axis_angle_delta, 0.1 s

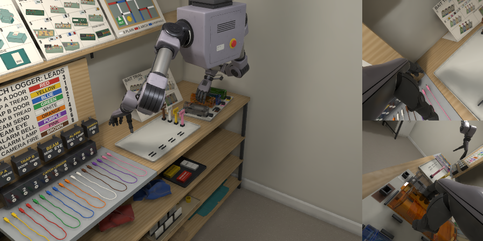R 363 -346 71, 11 4 -99, -34 94 0, 50, tips 15 13 124, 23 77 126, 5 77 125, -13 76 121, -34 74 109. L 246 377 204, 0 0 -100, -100 0 0, 96, tips 15 12 123, 26 -105 124, 5 -106 125, -16 -106 122, -40 -102 103. Base. Camera -1051 1169 1060, 65 -59 -49, -68 -73 -2

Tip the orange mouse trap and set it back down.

right position: 0.0 0.1 -0.1; rotation: -0.42 -0.91 -0.04 0.2; gripper: 3.5; thumb: 0.1 1.7 -0.2; index: 0.0 -0.9 -0.1; middle: 0.0 -0.5 -0.1; ring: 0.0 -0.2 0.0; little: 0.0 -0.1 0.0
left position: 0.0 0.0 0.0
base: 0.0 0.0 0.0
